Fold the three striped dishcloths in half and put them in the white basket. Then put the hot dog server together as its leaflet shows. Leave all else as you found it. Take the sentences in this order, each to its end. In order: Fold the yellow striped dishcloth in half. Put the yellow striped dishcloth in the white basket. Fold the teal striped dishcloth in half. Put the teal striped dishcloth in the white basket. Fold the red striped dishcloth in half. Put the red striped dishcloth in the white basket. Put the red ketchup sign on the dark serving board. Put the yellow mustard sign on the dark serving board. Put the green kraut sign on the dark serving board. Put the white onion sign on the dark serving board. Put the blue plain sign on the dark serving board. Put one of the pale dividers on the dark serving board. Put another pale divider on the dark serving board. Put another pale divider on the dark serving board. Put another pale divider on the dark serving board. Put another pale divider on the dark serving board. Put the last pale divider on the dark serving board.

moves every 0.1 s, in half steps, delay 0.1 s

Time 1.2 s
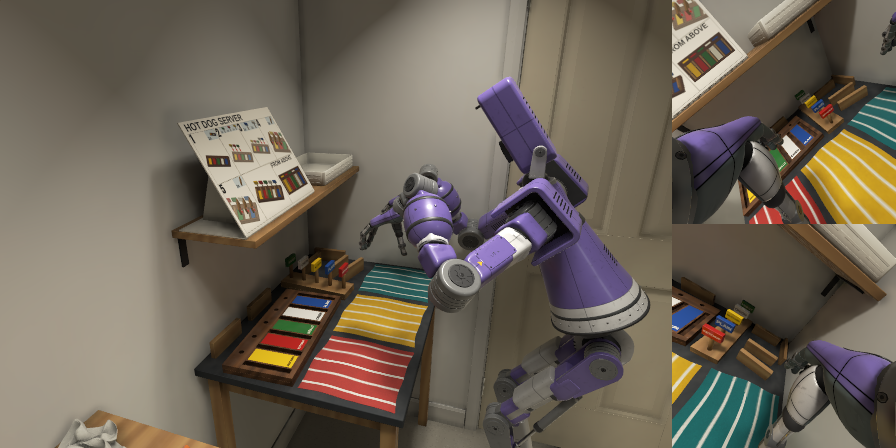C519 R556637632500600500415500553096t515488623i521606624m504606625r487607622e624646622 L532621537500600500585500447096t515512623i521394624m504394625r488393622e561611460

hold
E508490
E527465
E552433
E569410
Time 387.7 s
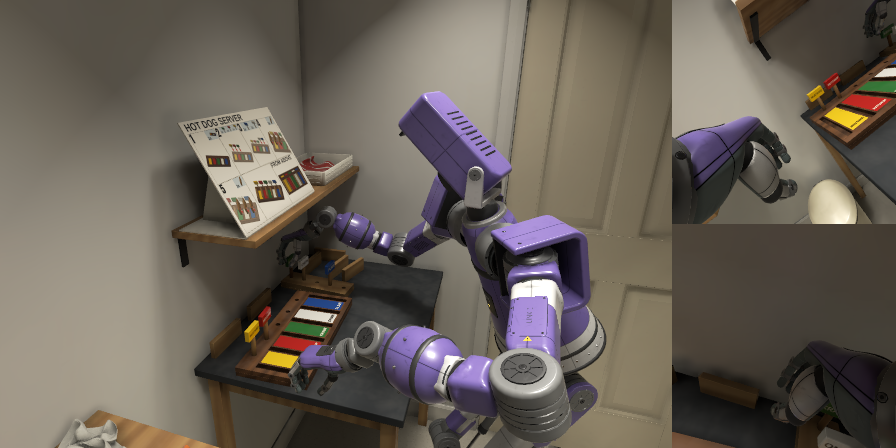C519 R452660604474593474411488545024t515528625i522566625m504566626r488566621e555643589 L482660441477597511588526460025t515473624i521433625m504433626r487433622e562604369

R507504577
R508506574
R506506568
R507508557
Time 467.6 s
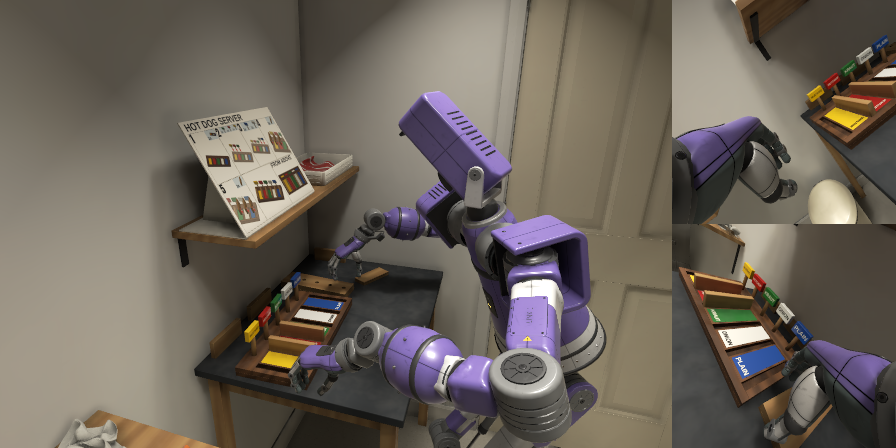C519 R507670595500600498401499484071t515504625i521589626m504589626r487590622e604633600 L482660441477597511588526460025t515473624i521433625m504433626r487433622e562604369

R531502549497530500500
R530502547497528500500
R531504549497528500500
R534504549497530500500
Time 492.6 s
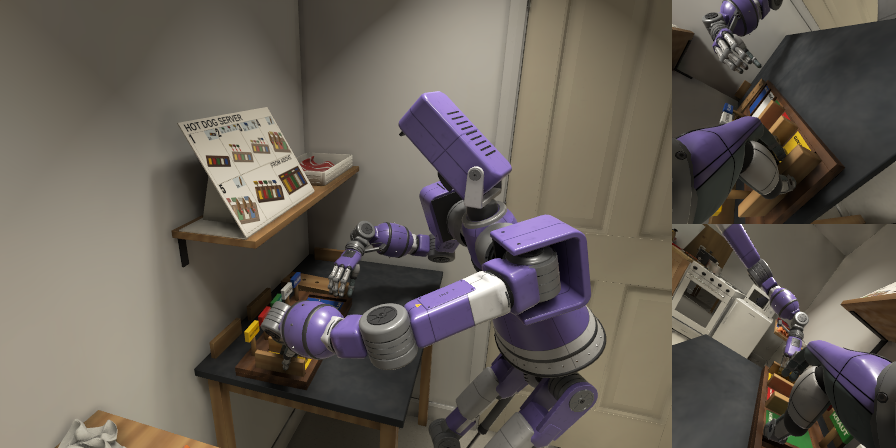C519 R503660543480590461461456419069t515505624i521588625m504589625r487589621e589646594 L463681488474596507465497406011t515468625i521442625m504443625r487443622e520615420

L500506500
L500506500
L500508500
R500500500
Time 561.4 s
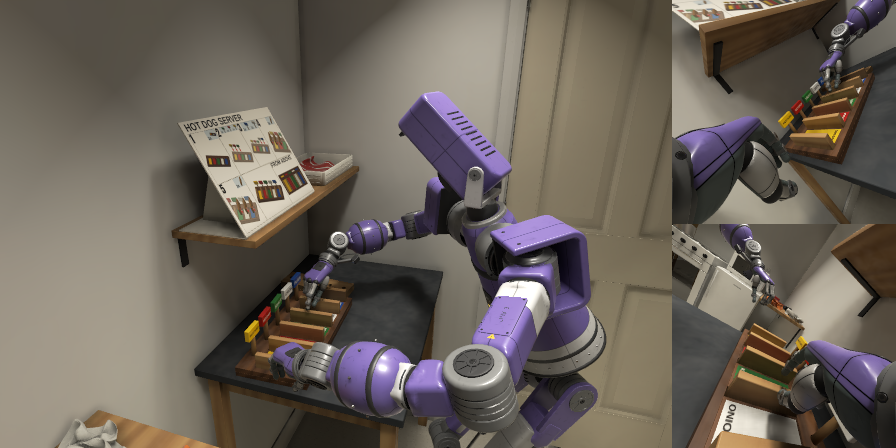C519 R479672552481594472446466423002t514548621i521589626m505540564r490538558e568627605 L469664451481594529553535423028t514475625i521432625m504432625r487431622e548608377

R514458499
R513472500
R507486500
hold
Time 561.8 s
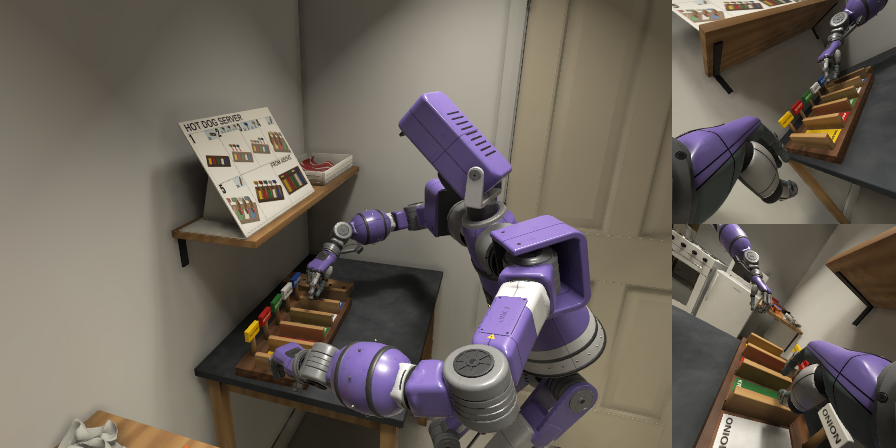C519 R481666552481594472447466423002t514548621i521589626m505540564r490538558e570621608 L469664451481594529553535423028t514475625i521432625m504432625r487431622e548608377

hold
R506496505500504500500t500484503i500481500m500496515r500496515
R517492510500506500500t501469503i500487500m500517552r498514551
R528488514500508500500t501467502i500497499m499541556r497545560
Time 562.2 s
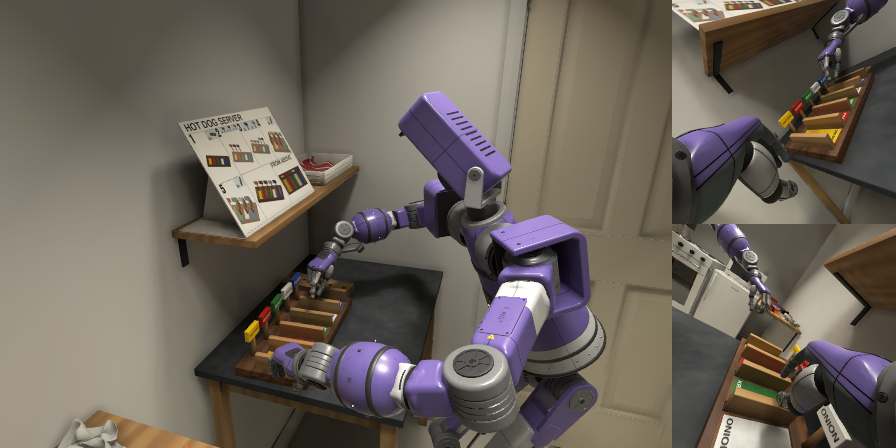C519 R483665553481594472445466424009t515533624i521576626m505537587r490534580e572618609 L469664451481594529553535423028t514475625i521432625m504432625r487431622e548608377

R534484515500512500500t500473500i500511499m499544537r497553541
R536482515500512500500t500479500i500516500m499538512r499540513
R540484517500512500500t500481500i500517500m500524503r500523501e560506500
R538486521500514500500t500483500i499514501m500522501r500520500e564516495
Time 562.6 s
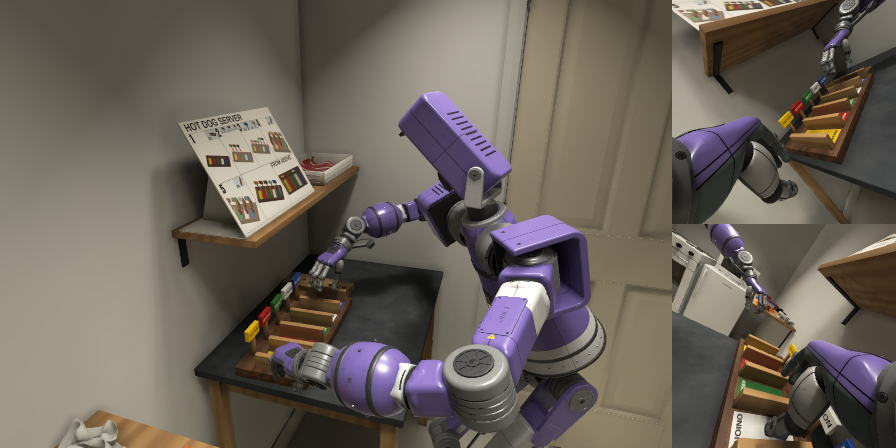C519 R491661557478594474438466429076t515501625i521593626m504590625r488591622e583615611 L469664451481594529553535423028t514475625i521432625m504432625r487431622e548608377

R538488524500516500500t500487499i499509500m500516500r500513500e563518491
R538490524500516500500i500507499r500509499
R536494525500516500500
R535498527502514499500r500503500
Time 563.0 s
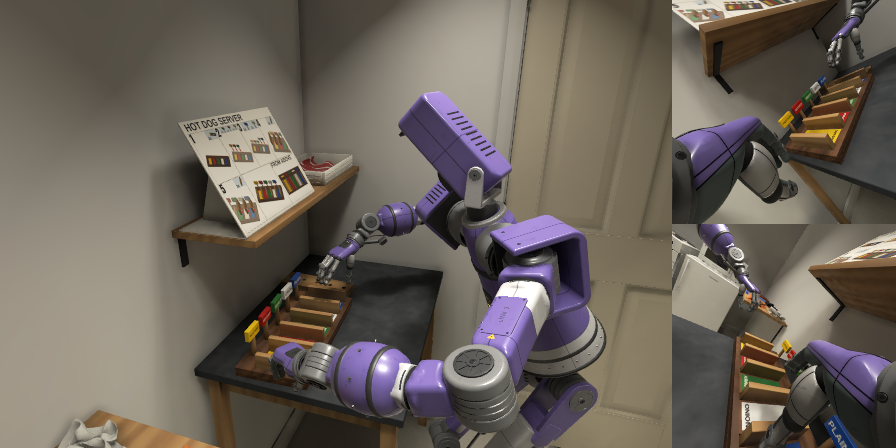C519 R499659562474594477430465437096t515488623i521605625m504606626r487606621e597619609 L469664451481594529553535423028t514475625i521432625m504432625r487431622e548608377

R535500527502514499500
R535500527500516500500i500501500
R533500525500516500500
R533502525502516499500
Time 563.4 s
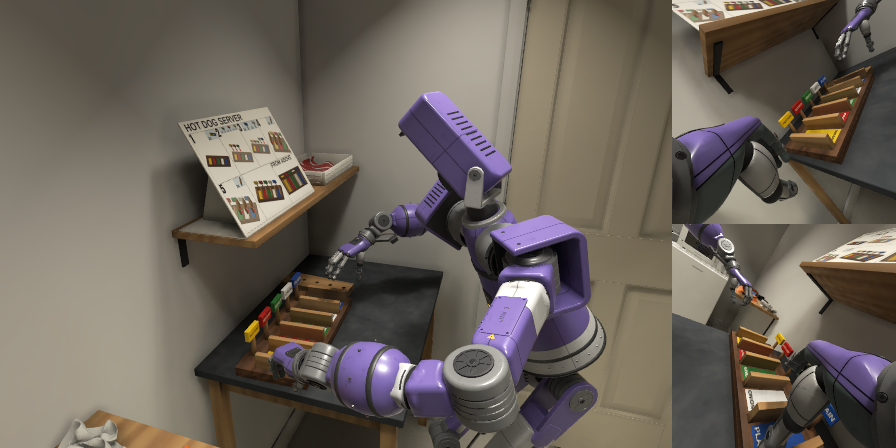C519 R505659567472594480424466445096t515488623i521605624m504606625r487607622e607622605 L469664451481594529553535423028t514475625i521432625m504432625r487431622e548608377

R533502528500516497500
R530502527500516497500
R531502529502518499500
R531502529502518499500
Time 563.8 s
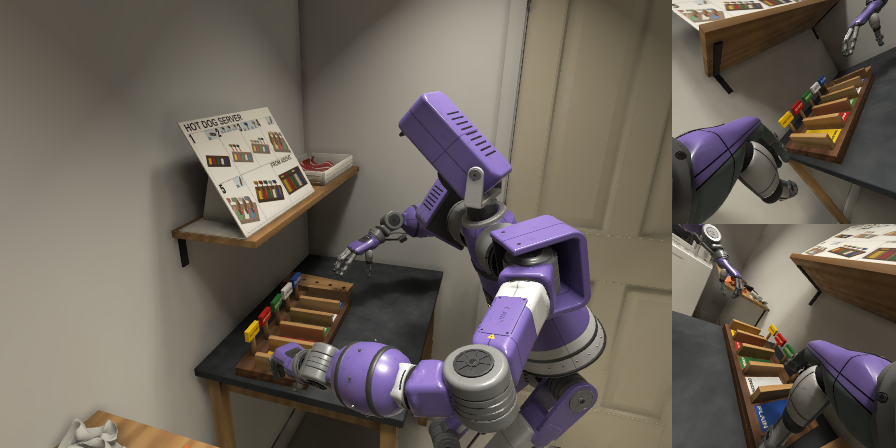C519 R512659574471594484417467454096t515488623i521604625m504606625r487607622e617623600 L469664451481594529553535423028t514475625i521432625m504432625r487431622e548608377

R529502529500516497500
R525504527500516497500
R521504522502514499500
R516504515502510499500
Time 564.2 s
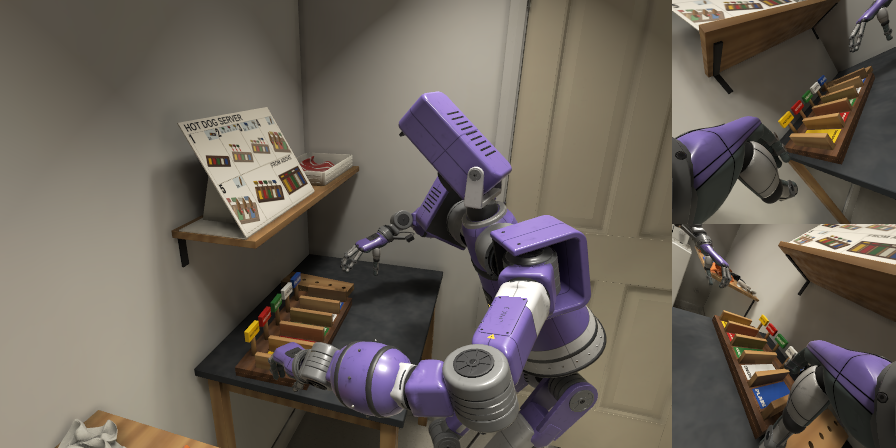C519 R519660580471595489411469466096t515488623i521604625m504606625r487607622e627623594 L469664451481594529553535423028t514475625i521432625m504432625r487431622e548608377

R510502510
R505500506499502498500
hold
hold
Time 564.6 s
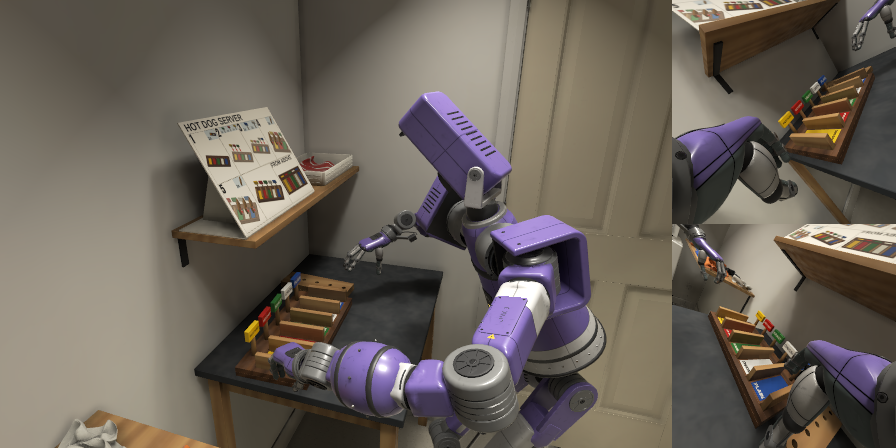C519 R520660582471595489410469468096t515488623i521604625m504606625r487607622e628623593 L469664451481594529553535423028t514475625i521432625m504432625r487431622e548608377

hold
Lt501504500i500496500m500496500r500496500
L503500500t501509500i500490500m500490500r500491500
L506498498t500514500i500486500m500486500r500488500
L506496498t500517500i500484500m500484500r500486500
L506496498t500518500i500483500m500483500r500483500
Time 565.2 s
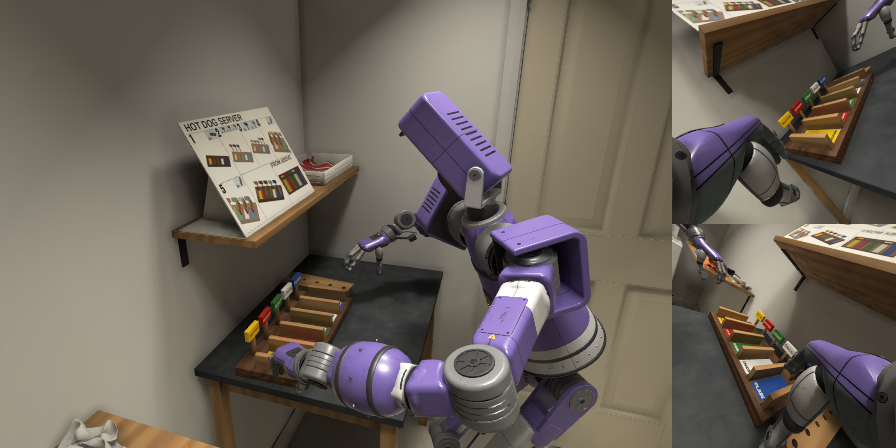C519 R520660582471595489410469468096t515488623i521604625m504606625r487607622e628623593 L470664451481594529553535423046t515483625i521422626m504422626r487423622e548608377

L508498497t500518500i500483500m500483500r500481499
L508498497t500517498i500487500m500483500r500481499
L508496497t500511498i500492499m500488500
L506496498i500494498
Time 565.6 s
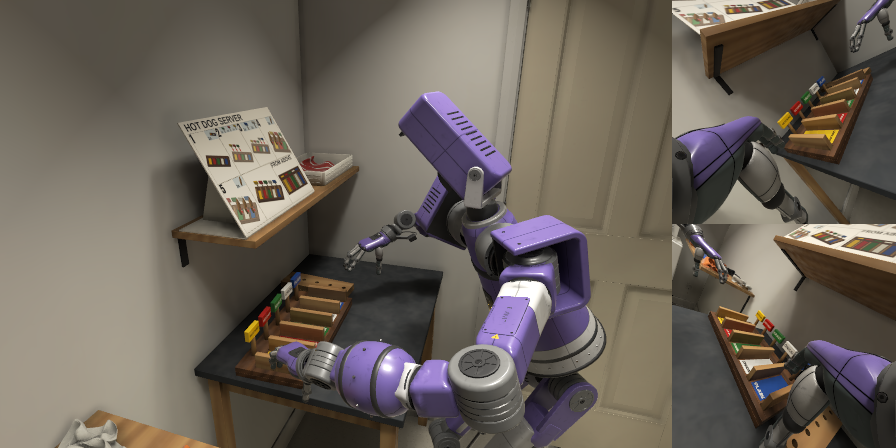C519 R520660582471595489410469468096t515488623i521604625m504606625r487607622e628623593 L471663450481594529553535423096t515509624i521399626m504397626r487396622e550607375

L508496497i500496499
L508498497
L508498497
L506496498
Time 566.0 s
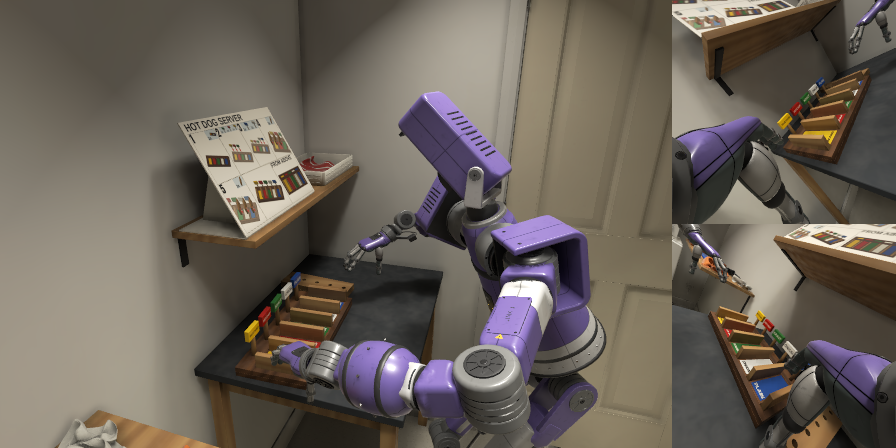C519 R520660582471595489410469468096t515488623i521604625m504606625r487607622e628623593 L473662450481594529553535423096t515512623i521394624m504394626r487394621e551606374

L506496498
L506498498
L506498498
L504498499
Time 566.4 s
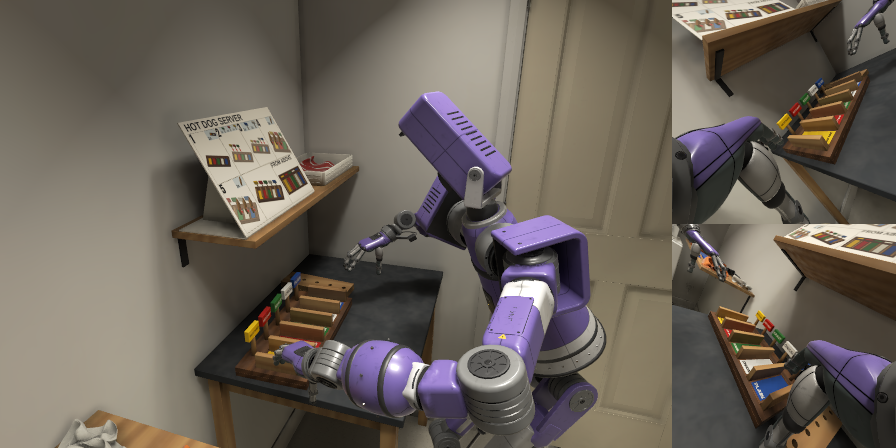C519 R520660582471595489410469468096t515488623i521604625m504606625r487607622e628623593 L474662449481594529553535423096t515512623i521394624m504394626r487394621e552606374

L502498499
L502500499
hold
L500500500
hold
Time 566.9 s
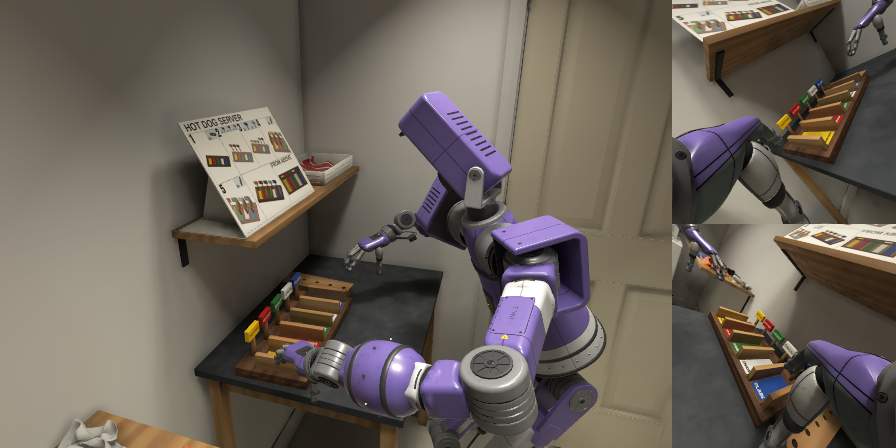C519 R520660582471595489410469468096t515488623i521604625m504606625r487607622e628623593 L475661449481594529553535423096t515512623i521394624m504394626r487394621e553606373

E500497
E496481
E489452
E482423
E479409
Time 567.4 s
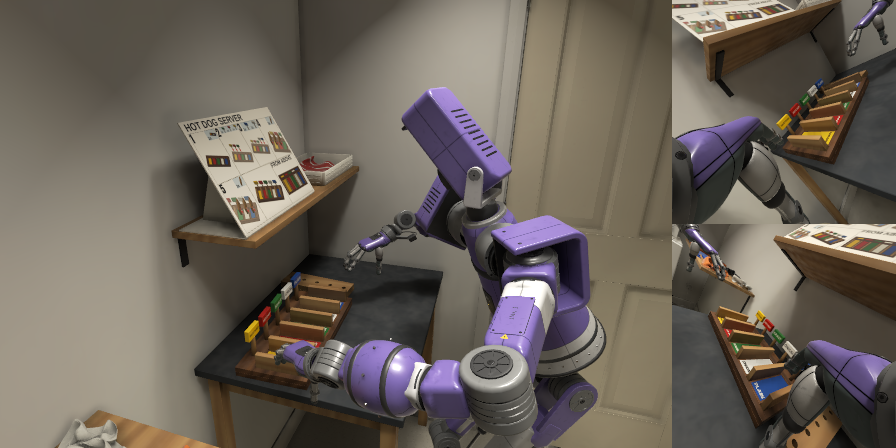C519 R520660582471595489410469468096t515488623i521604625m504606625r487607622e628623593 L475661449481594529553535423096t515512623i521394624m504394626r487394621e553606373

E481417
E488446
hold
hold
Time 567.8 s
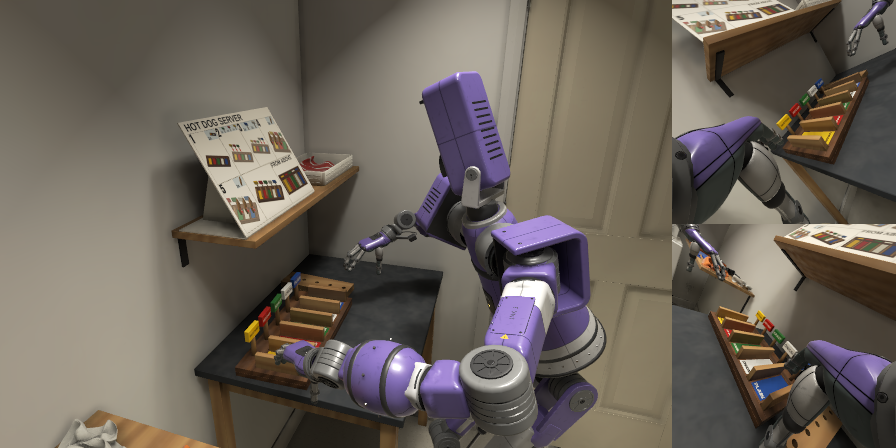C519 R520660582471595489410469468096t515488623i521604625m504606625r487607622e628623593 L475661449481594529553535423096t515512623i521394624m504394626r487394621e553606373

hold
hold
hold
hold
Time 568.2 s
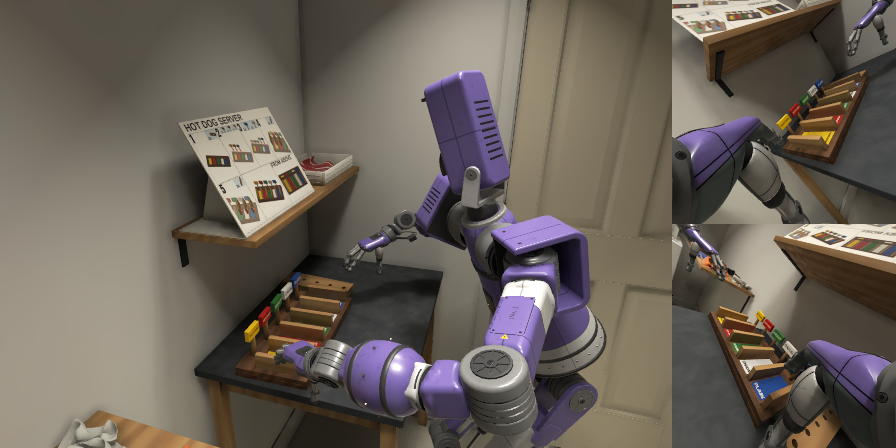C519 R520660582471595489410469468096t515488623i521604625m504606625r487607622e628623593 L475661449481594529553535423096t515512623i521394624m504394626r487394621e553606373

hold
hold
hold
hold
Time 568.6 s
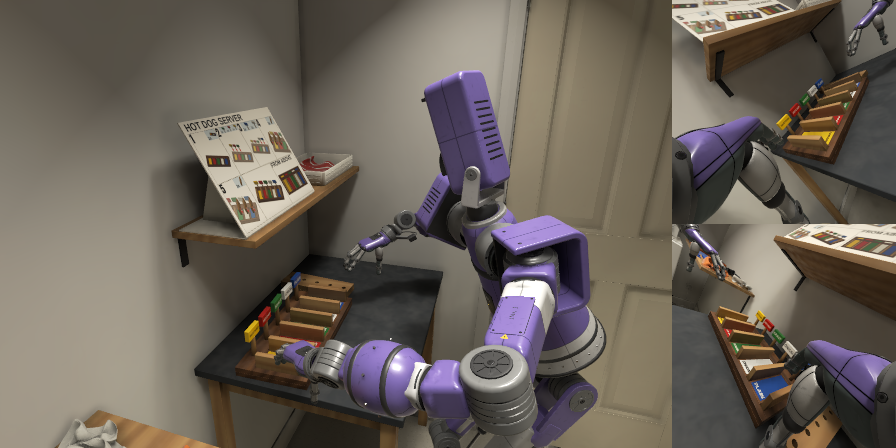C519 R520660582471595489410469468096t515488623i521604625m504606625r487607622e628623593 L475661449481594529553535423096t515512623i521394624m504394626r487394621e553606373

done
